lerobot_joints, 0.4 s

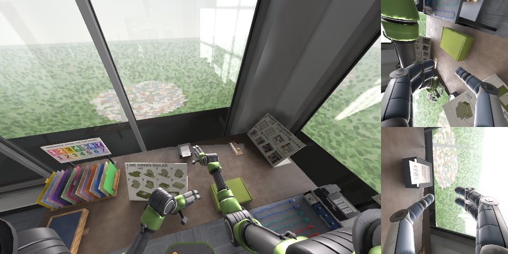R joints -11 13 75 10 -58 -19, 706 -52 215, 85 42 -32, 29 14 95, 40, tips 0 -29 146, 12 28 147, -12 27 146. L joints -32 -22 135 9 -99 -31, 336 -29 316, 35 -75 -56, -23 51 -83, 39, tips 0 29 146, 12 -28 147, -12 -28 146. Torso joints 819. Base. Camera 115 -2 1030, 73 -2 -69, -2 -100 0
{"right_j1.pos": -10.5, "right_j2.pos": 13.4, "right_j3.pos": 74.5, "right_j4.pos": 9.7, "right_j5.pos": -58.2, "right_j6.pos": -19.0, "right_grip.pos": 31, "right_thumb_x.pos": 0.0, "right_thumb_y.pos": -29.2, "right_thumb_z.pos": 145.5, "right_index_x.pos": 11.5, "right_index_y.pos": 27.6, "right_index_z.pos": 146.9, "right_middle_x.pos": -11.5, "right_middle_y.pos": 27.4, "right_middle_z.pos": 146.2, "left_j1.pos": -31.5, "left_j2.pos": -22.0, "left_j3.pos": 135.1, "left_j4.pos": 8.6, "left_j5.pos": -99.3, "left_j6.pos": -31.1, "left_grip.pos": 31, "left_thumb_x.pos": 0.0, "left_thumb_y.pos": 29.0, "left_thumb_z.pos": 145.6, "left_index_x.pos": 11.5, "left_index_y.pos": -27.7, "left_index_z.pos": 146.7, "left_middle_x.pos": -11.5, "left_middle_y.pos": -27.5, "left_middle_z.pos": 146.5, "t1.pos": 819.5, "forward.pos": 0.0, "left.pos": 0.0, "turn_left.pos": 0.0}

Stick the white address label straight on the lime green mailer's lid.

{"right_j1.pos": -10.6, "right_j2.pos": 13.4, "right_j3.pos": 74.1, "right_j4.pos": 9.7, "right_j5.pos": -57.7, "right_j6.pos": -19.0, "right_grip.pos": 31, "right_thumb_x.pos": 0.0, "right_thumb_y.pos": -29.1, "right_thumb_z.pos": 145.1, "right_index_x.pos": 11.5, "right_index_y.pos": 27.9, "right_index_z.pos": 147.0, "right_middle_x.pos": -11.5, "right_middle_y.pos": 27.6, "right_middle_z.pos": 146.1, "left_j1.pos": -31.7, "left_j2.pos": -22.1, "left_j3.pos": 134.8, "left_j4.pos": 8.5, "left_j5.pos": -98.8, "left_j6.pos": -31.0, "left_grip.pos": 31, "left_thumb_x.pos": 0.0, "left_thumb_y.pos": 28.5, "left_thumb_z.pos": 146.1, "left_index_x.pos": 11.5, "left_index_y.pos": -27.3, "left_index_z.pos": 146.2, "left_middle_x.pos": -11.5, "left_middle_y.pos": -27.1, "left_middle_z.pos": 146.4, "t1.pos": 809.0, "forward.pos": 0.1, "left.pos": 0.1, "turn_left.pos": 0.0}
